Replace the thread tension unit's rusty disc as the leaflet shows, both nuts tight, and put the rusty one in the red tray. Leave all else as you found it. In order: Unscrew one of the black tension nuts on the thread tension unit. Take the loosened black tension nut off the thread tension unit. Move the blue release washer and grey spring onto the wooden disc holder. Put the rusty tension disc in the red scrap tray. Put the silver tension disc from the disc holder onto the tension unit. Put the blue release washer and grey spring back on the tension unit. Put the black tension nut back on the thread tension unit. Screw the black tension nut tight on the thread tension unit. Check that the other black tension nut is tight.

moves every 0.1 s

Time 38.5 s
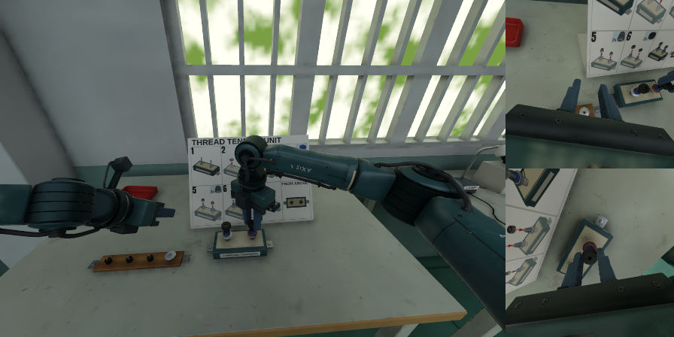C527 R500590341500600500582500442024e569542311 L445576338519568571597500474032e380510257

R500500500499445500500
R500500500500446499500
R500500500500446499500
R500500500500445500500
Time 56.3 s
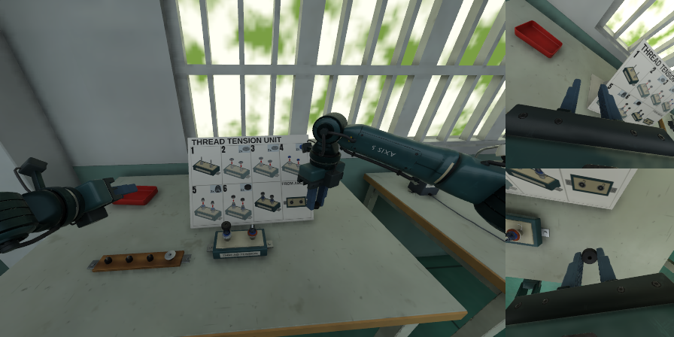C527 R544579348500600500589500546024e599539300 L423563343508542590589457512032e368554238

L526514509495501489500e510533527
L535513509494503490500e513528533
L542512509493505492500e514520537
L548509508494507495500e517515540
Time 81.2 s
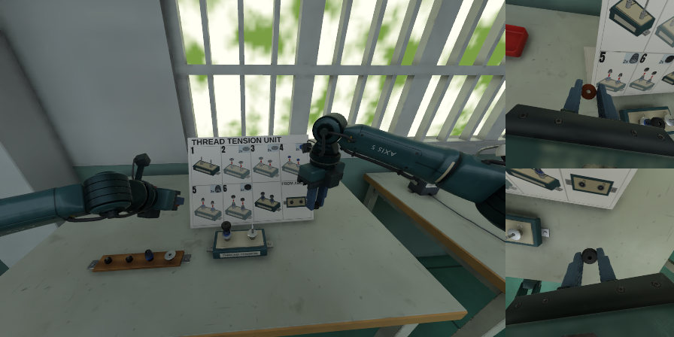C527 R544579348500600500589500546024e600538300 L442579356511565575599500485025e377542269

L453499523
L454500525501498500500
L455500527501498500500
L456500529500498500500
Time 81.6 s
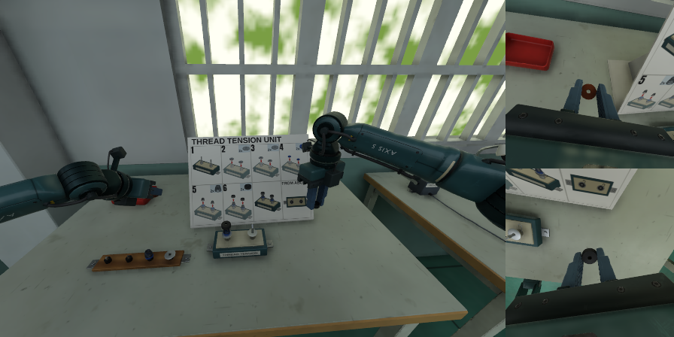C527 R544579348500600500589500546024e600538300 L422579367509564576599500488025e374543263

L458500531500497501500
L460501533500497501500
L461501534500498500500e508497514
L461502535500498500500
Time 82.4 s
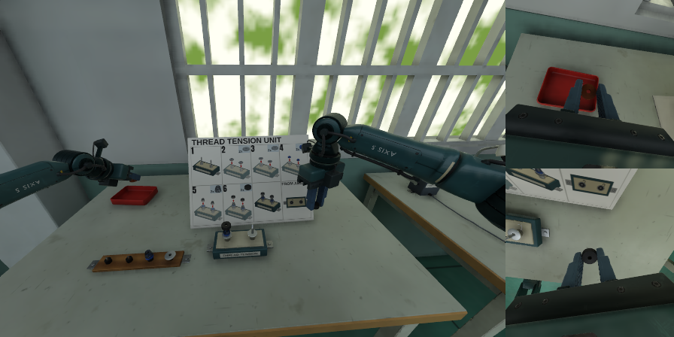C527 R544579348500600500589500546024e600538300 L387584395504564576600500495025e383546278

L483532517
L491530510
L498523503
L501512500
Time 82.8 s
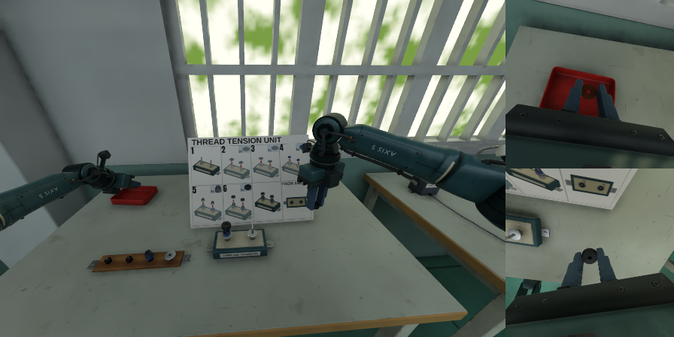C527 R544579348500600500589500546024e600538300 L382596400504564577600500496025e388552284

hold
hold
hold
hold
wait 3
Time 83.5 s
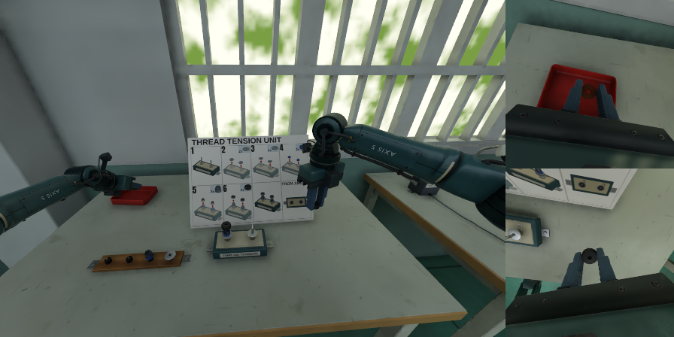C527 R544579348500600500589500546024e600538300 L382597400504564576600500496025e388552284

L502503505
L503507509
L503515508
L501519505
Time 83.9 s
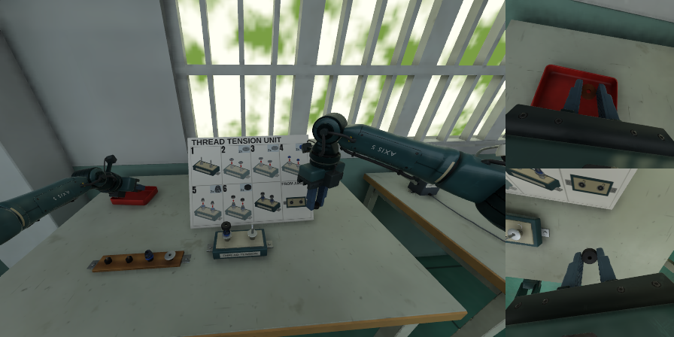C527 R544579348500600500589500546024e599538300 L383601403504564576600500495025e391554287

L500518502
L500513500
L499509499
L500506500
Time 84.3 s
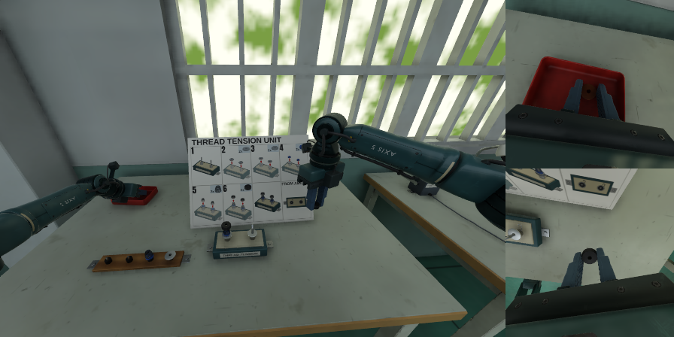C527 R544579348500600500589500546024e600538300 L383607403503564576600500496025e393558288

hold
L500502500
hold
hold
L500502500500500500511
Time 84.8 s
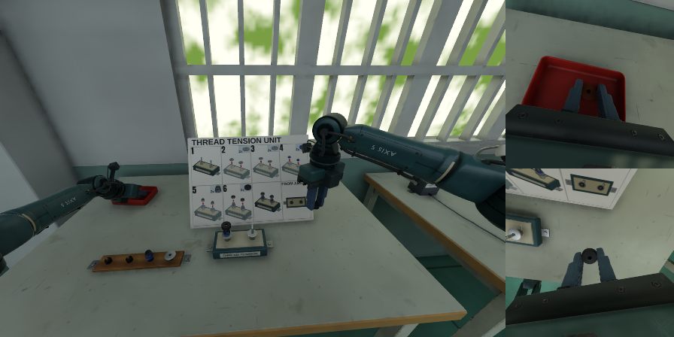C527 R544579348500600500589500546024e599538300 L383607403504564577600500496025e394558288

hold
hold
hold
L500496500
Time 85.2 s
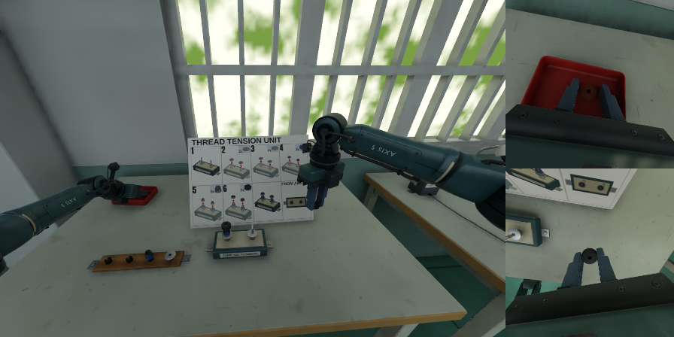C527 R544579348500600500589500546024e599538300 L383607403504564577600500496036e394558288

L500487500
L503475497
L507467492
L514469482
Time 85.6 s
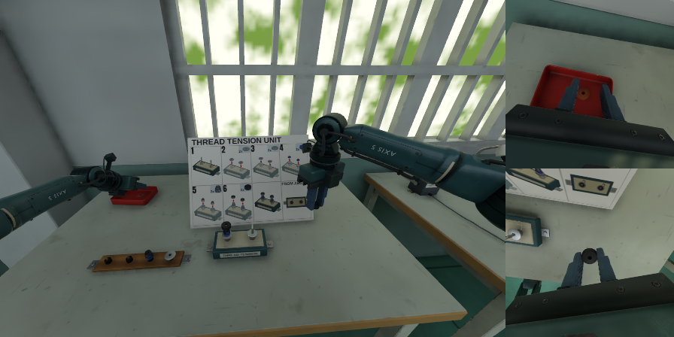C527 R544579348500600500589500546024e600538300 L385596401503564577600500496036e389553285

L525477471
L531485463499501500500
L534491460499502500500
L535495460499503500500
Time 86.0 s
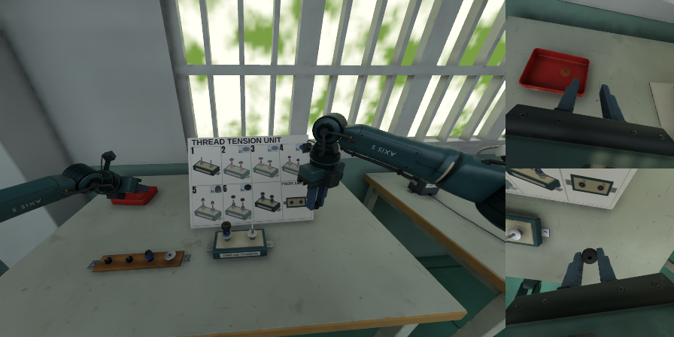C527 R544579348500600500589500546024e599538300 L399590384504565576600500494036e378546272

L535496461498503500500e486494477
L535498460498503500500e489495479
L535499460e491497482
L534501460499502499500
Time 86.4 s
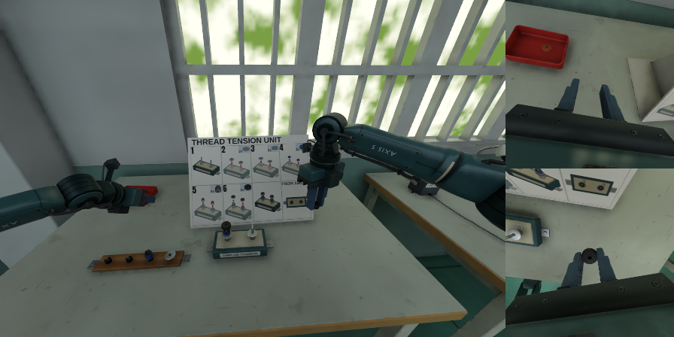C527 R544579348500600500589500546024e600538300 L415589367507566575600500491036e373544262

L534500460499502499500
L535501460499502500500
L535502460498503500500
L533504462498503500500
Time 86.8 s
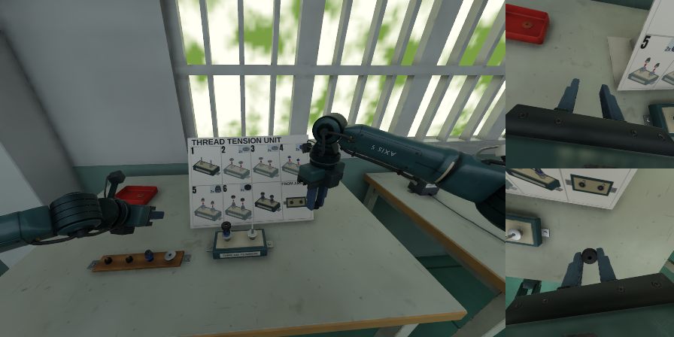C527 R544579348500600500589500546024e599538300 L430590349509567574599500487036e371545257

L528504467499502500500
L525505472499502500500
L521505476
L519506479
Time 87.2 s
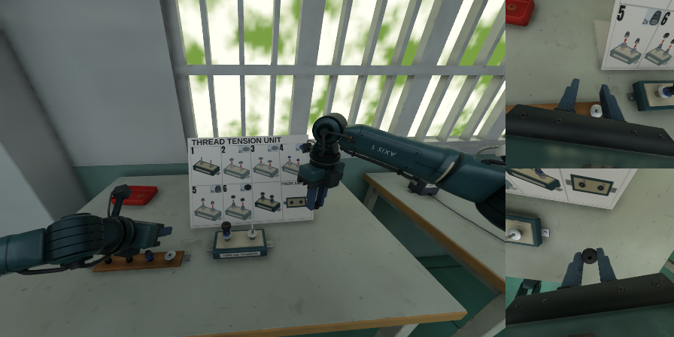C527 R544579348500600500589500546024e600538300 L440592337511568573599500485036e371546257

L518509480
L514512484e504503508
L509515490e502502506
L504512495
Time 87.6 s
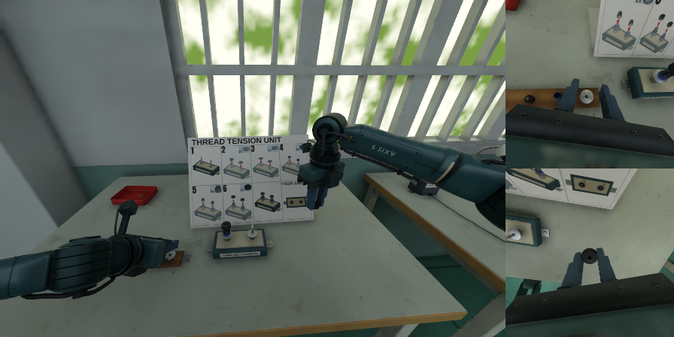C527 R544579348500600500589500546024e600538300 L446597331511568573599500485036e372548259

L502507498
hold
L500500500
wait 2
L499505500
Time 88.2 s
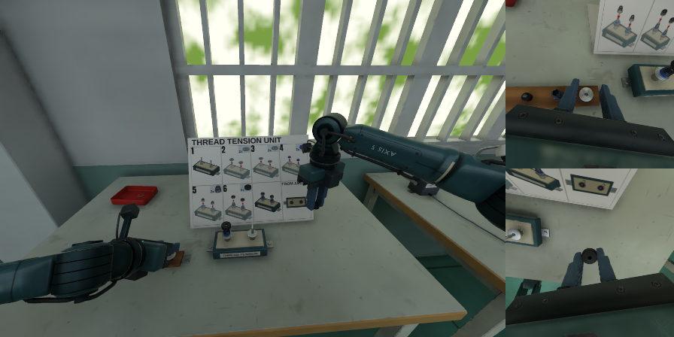C527 R544579348500600500589500546024e600538300 L446598331511568573599500485036e373549260

L499511500
L500512500
L500509500
L500508499
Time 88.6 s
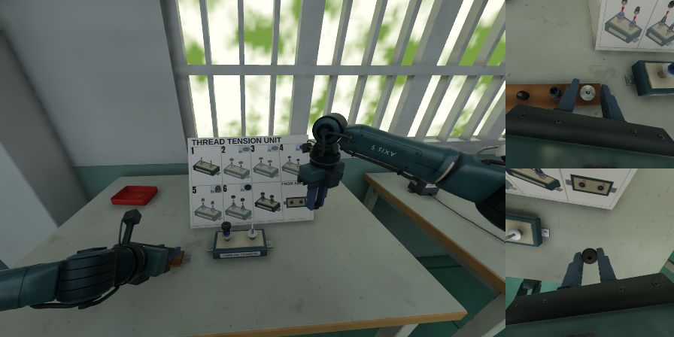C527 R544579348500600500589500546024e600538300 L446602331511568573599500485036e373550260

L500506500
L500503500
hold
hold
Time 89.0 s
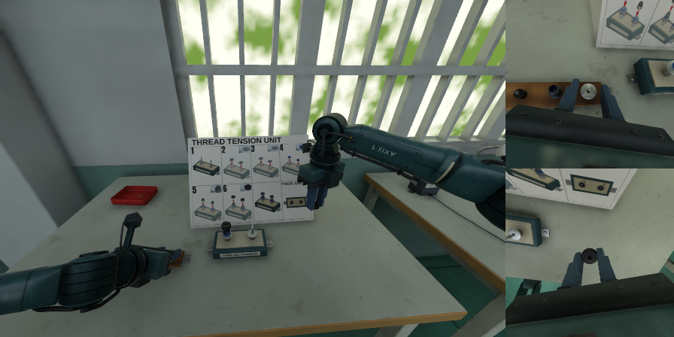C527 R544579348500600500589500546024e600538300 L446604331511568573599500485036e373551260

hold
L500500500500500500485
hold
hold
hold
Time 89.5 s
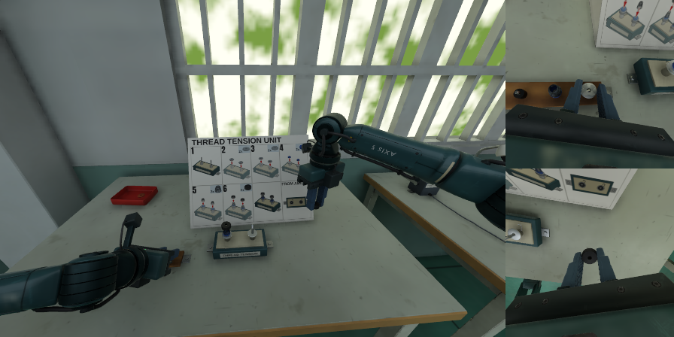C527 R544579348500600500589500546024e600538300 L446604331511568573599500485026e373551260

hold
L500500500500500500494
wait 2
L500493501
L500484501
L503472501
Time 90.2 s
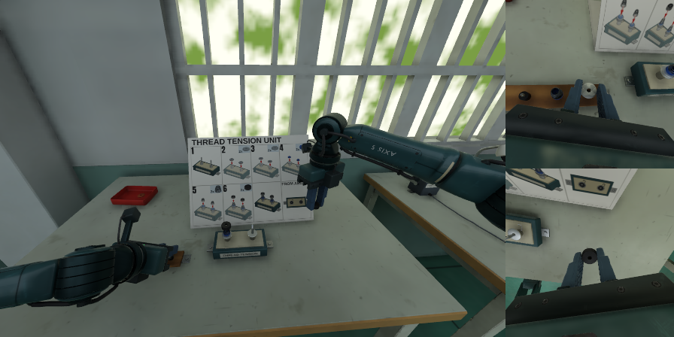C527 R544579348500600500589500546024e600538300 L446599331511568572599500485026e373550260

L509463502
L519460504e509484522
L530462506
L540471509500501500500
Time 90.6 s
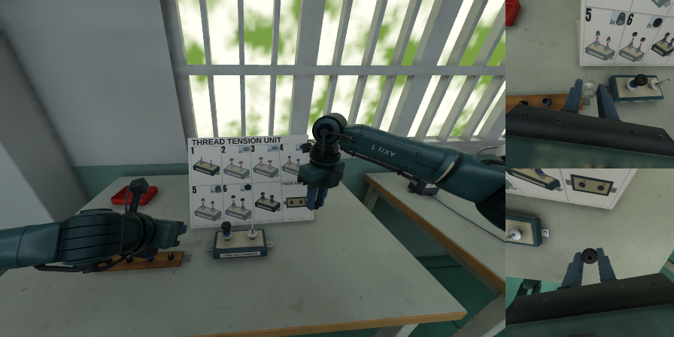C527 R544579348500600500589500546024e600538300 L456582333511568572599500485026e377544269

L546481510500503500500
L550490511500503500500e540490547
L552496511501503500500
L552500510501503500500
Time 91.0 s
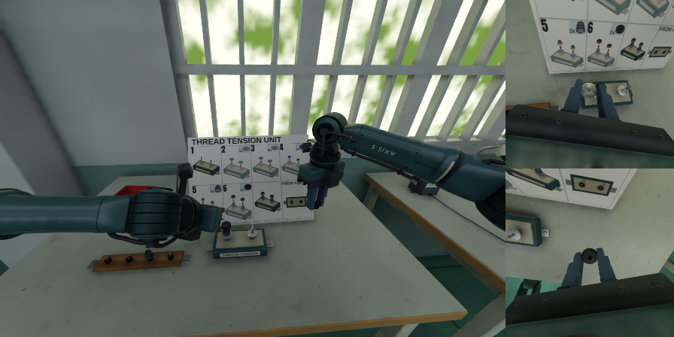C527 R544579348500600500589500546024e599538300 L478579338514568572598501481026e393540289

L549501510500503500500
L541503509
L533504506500502499500e529500516
L526505505
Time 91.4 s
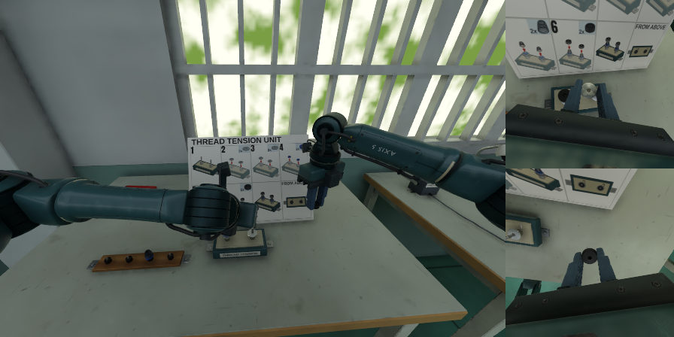C527 R544579348500600500589500546024e599538300 L495580342516568571597500478026e410540301

L522507505
L516511503
L509513502
L503509500
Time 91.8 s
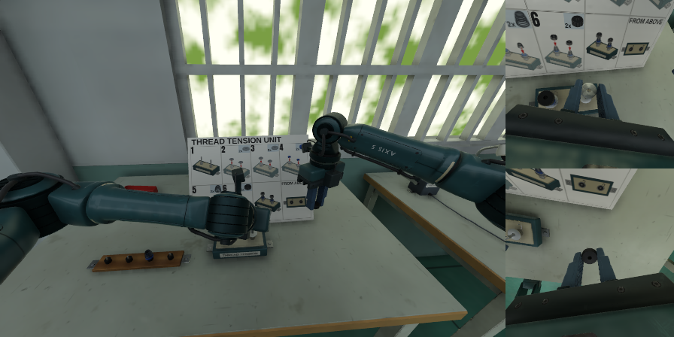C527 R544579348500600500589500546024e599538300 L501585343517568571597500478026e417543304

L501503500
hold
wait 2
L499502499
L499504498
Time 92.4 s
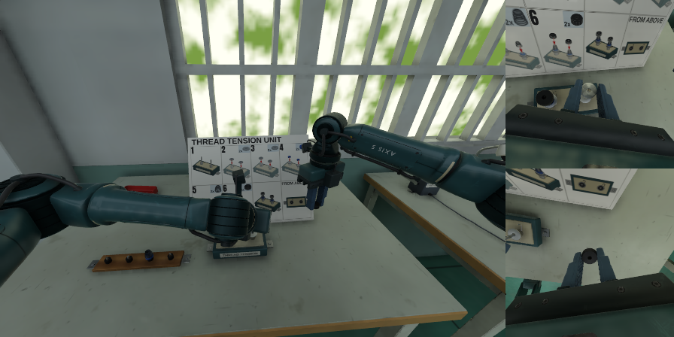C527 R544579348500600500589500546024e600538300 L501585343517568571597500477026e417544304

L500505498
L500505499
L500505500
L500505500
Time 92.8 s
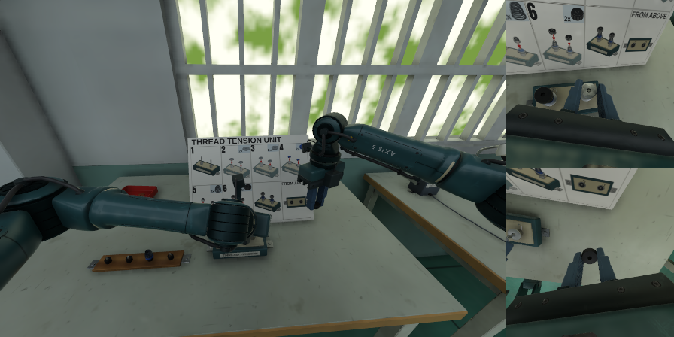C527 R544579348500600500589500546024e600538300 L501587342517568571597500477026e417545304

L500505500
L500505500
L500505500
L500505500
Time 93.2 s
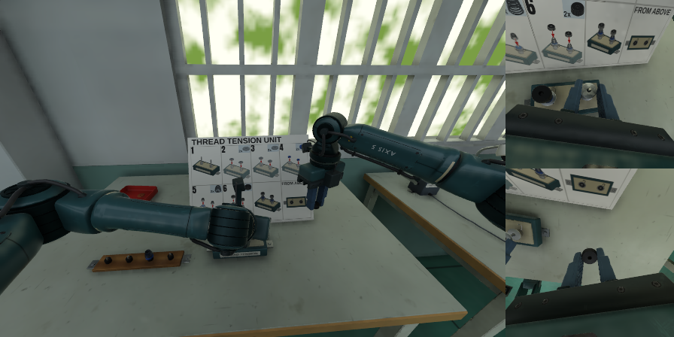C527 R544579348500600500589500546024e600538300 L501590342517568571597500477026e417546304

L500505500
L500505500
L500506500
L500506500
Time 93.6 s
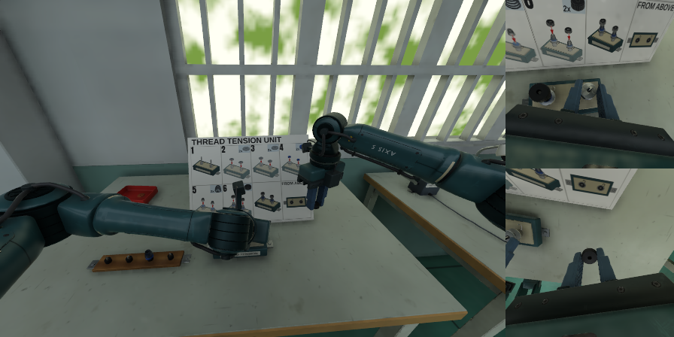C527 R544579348500600500589500546024e600538300 L501592342517568571597500477026e417548304

L500505500
L500504500
L500505500
L500505500e501500500
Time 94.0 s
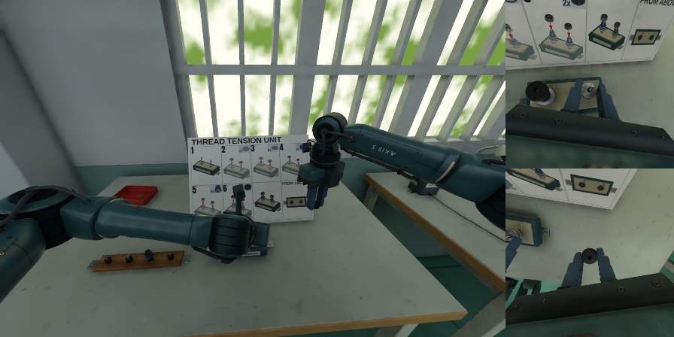C527 R544579348500600500589500546024e600538300 L501594342517568571597500478026e417549304

Le501499500
L500501500
hold
hold
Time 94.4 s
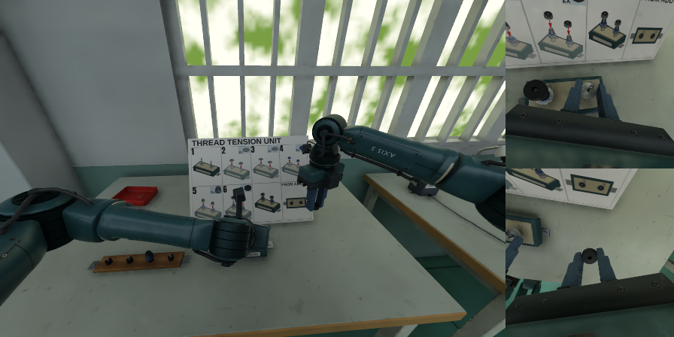C527 R544580348500600500589500546024e600539300 L501596342517568571597500477026e417550304

L500500500500500501510
L500500500500500501508
hold
hold
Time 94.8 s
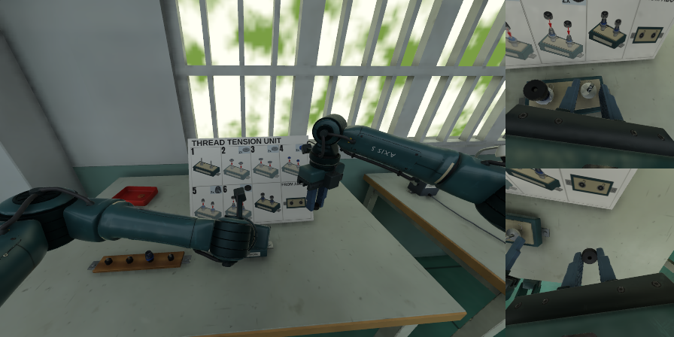C527 R544580348500600500589500546024e600539300 L501596342516568571597501478034e418550304

L500498500
L500491500
L499483500
L496476499
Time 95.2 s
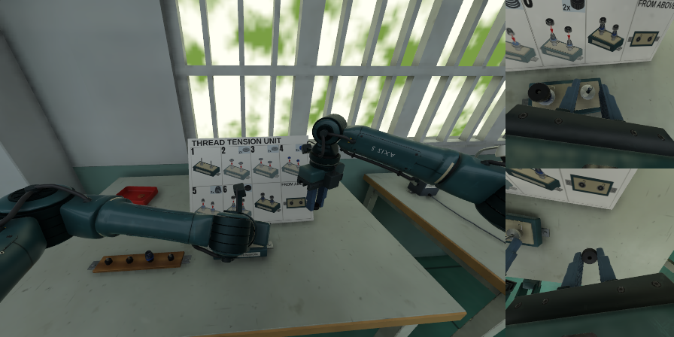C527 R544580348500600500589500546024e600539300 L501592342516568571597501477034e417548304

Re500501500 L490472498e488482496
L475477495e475485489
L460484494e460490480
L453490493501499499500e456496474
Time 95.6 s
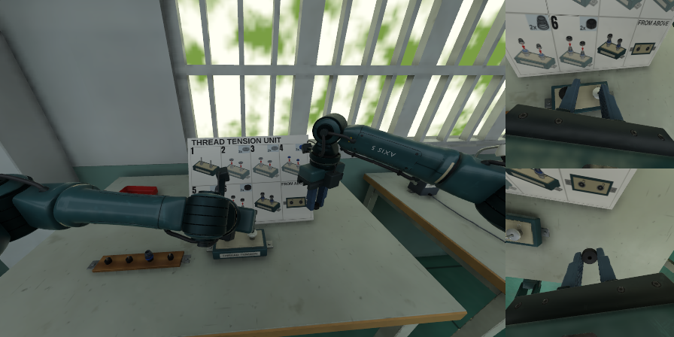C527 R544580348500600500589500546024e599539300 L490582340516568571597501477034e406541299

L452494492501497500500e456499471
L451497492500497500500e458500466
L451499492500498500500e457502460
L451500492500498500500e461500456
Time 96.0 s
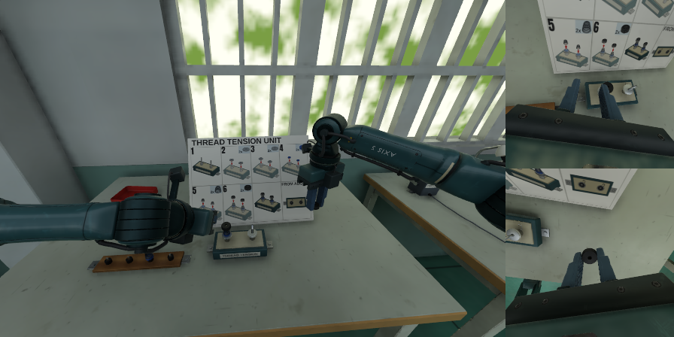C527 R544580348500600500589500546024e600538300 L469580336514567573598500481034e387541283

L451502491500498500500
L452504492500498500500
L454506493501497500500
L462509493
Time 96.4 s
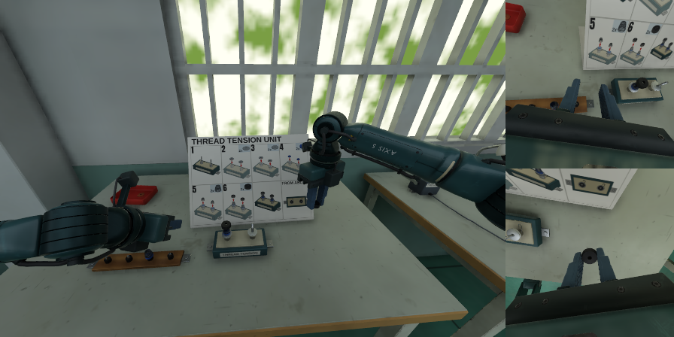C527 R544579348500600500589500546024e600538300 L448581333512566574599500484034e373543261

L470511495500499501500
L475513496
L478515496
L483518497
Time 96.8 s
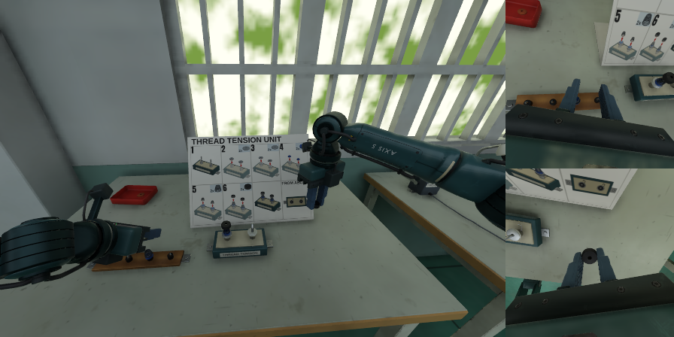C527 R544579348500600500589500546024e599538300 L436586330511566574599501485034e369545247

L487522498
L492521499
L497517499
L499510499
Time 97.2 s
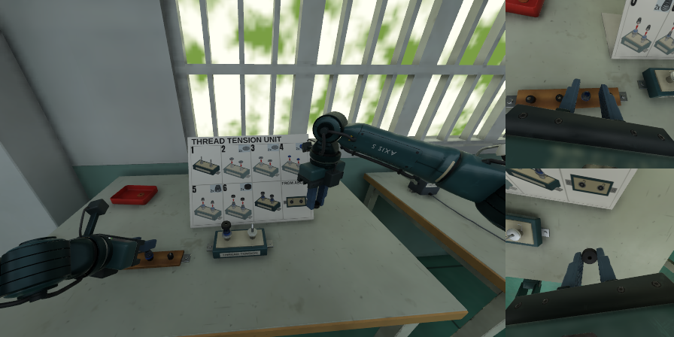C527 R544579348500600500589500546024e599538300 L432595330511566574599501485034e368546243

hold
hold
hold
L500507501
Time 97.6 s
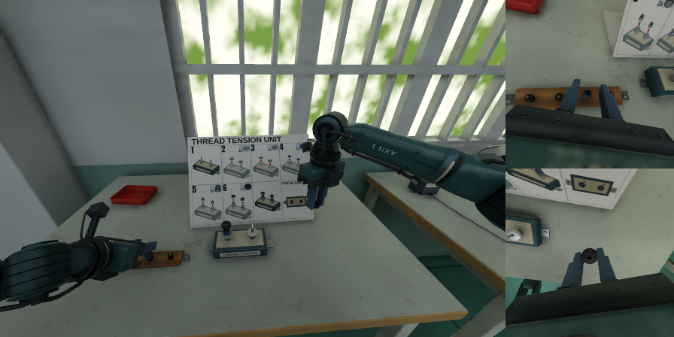C527 R544579348500600500589500546024e599538300 L432596330511566574599501485034e368547243

L501513501
L501514500
L500512500e501500504
L500509500e500498503
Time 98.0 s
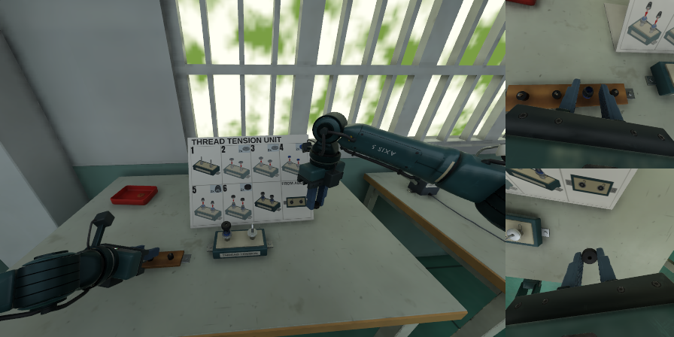C527 R544579348500600500589500546024e599538300 L432602330511566574599501485034e368548245

L500507500
hold
hold
hold
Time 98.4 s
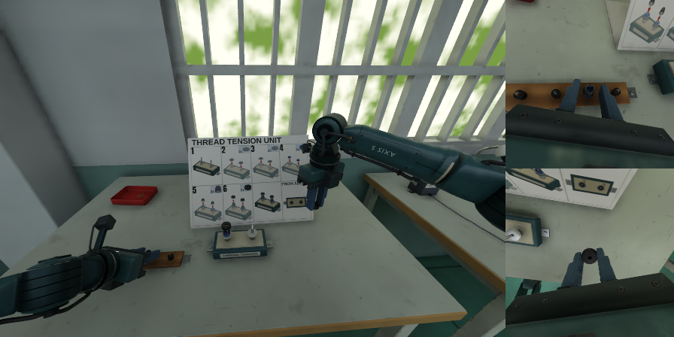C527 R544580348500600500589500546024e600538300 L432604330511566574599501485034e368548245

L500500500500500500479
hold
hold
hold
